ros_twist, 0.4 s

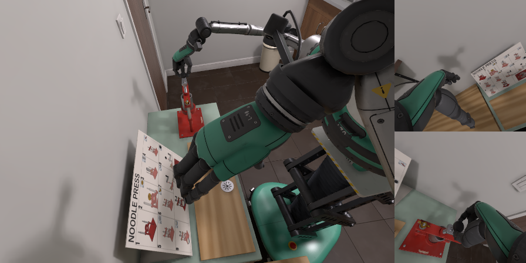R 527 -501 326, 0 0 -100, 98 -21 0, 12, tips 15 29 124, 15 68 125, 6 45 63, -10 43 56, -22 41 51. L 512 155 562, 0 0 -100, -100 0 0, 96, tips 15 12 123, 21 -106 124, 4 -106 125, -13 -107 122, -28 -104 102. Base. Camera 553 306 837, -4 -66 -75, -98 17 -9

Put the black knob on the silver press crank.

right_twist: {linear: {x: 0.000, y: 0.003, z: -0.019}, angular: {x: 0.00, y: 0.00, z: 0.00}}
right_gripper: {position: 0.000}
right_thumb: {thumb_x: 0.000, thumb_y: 0.000, thumb_z: 0.000}
right_index: {index_x: 0.000, index_y: 0.000, index_z: 0.000}
right_middle: {middle_x: 0.000, middle_y: 0.000, middle_z: 0.000}
right_ring: {ring_x: 0.000, ring_y: 0.000, ring_z: 0.000}
right_little: {little_x: 0.000, little_y: 0.000, little_z: 0.000}
left_twist: {linear: {x: 0.000, y: 0.000, z: 0.000}, angular: {x: 0.00, y: 0.00, z: 0.00}}
left_gripper: {position: 0.096}
left_thumb: {thumb_x: 0.000, thumb_y: 0.000, thumb_z: 0.000}
left_index: {index_x: 0.000, index_y: 0.000, index_z: 0.000}
left_middle: {middle_x: 0.000, middle_y: 0.000, middle_z: 0.000}
left_ring: {ring_x: 0.000, ring_y: 0.000, ring_z: 0.000}
left_little: {little_x: 0.000, little_y: 0.000, little_z: 0.000}
cmd_vel: {linear: {x: 0.000, y: 0.000}, angular: {z: 0.000}}
